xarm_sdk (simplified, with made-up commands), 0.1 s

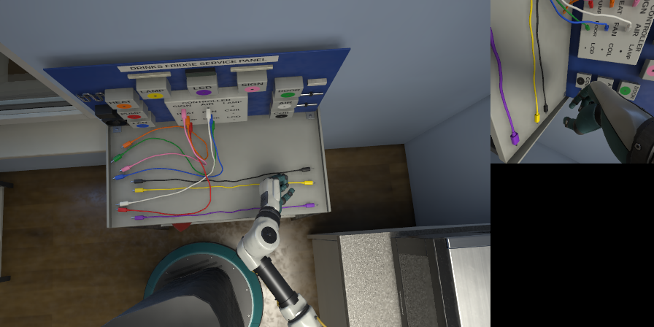R 330 -450 119, 10 -78 -62, 98 17 -6, 10, tips 15 29 125, 15 65 125, 6 44 74, -10 40 66, -22 39 59. Base. Camera 236 -290 1270, 17 -6 -98, -32 -95 0
arm.set_servo_cartesian([330.0, -449.6, 119.4, -174.8, 51.6, 103.7])
arm.set_gripper_position(88)
arm.move_thumb(15.1, 29.4, 124.8)
arm.move_index(15.2, 65.0, 125.4)
arm.move_middle(6.2, 43.6, 73.8)
arm.move_ring(-9.8, 39.9, 65.9)
arm.move_little(-21.5, 39.5, 59.2)
base.move(0.0, 0.0, 0.0)

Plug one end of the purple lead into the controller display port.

arm.set_servo_cartesian([288.2, -479.3, 77.3, -176.3, 51.9, 89.9])
arm.set_gripper_position(91)
arm.move_thumb(14.9, 29.5, 124.9)
arm.move_index(14.8, 64.8, 125.6)
arm.move_middle(6.2, 43.7, 73.4)
arm.move_ring(-9.9, 39.8, 65.8)
arm.move_little(-21.2, 39.5, 58.6)
base.move(0.1, 0.0, 0.0)
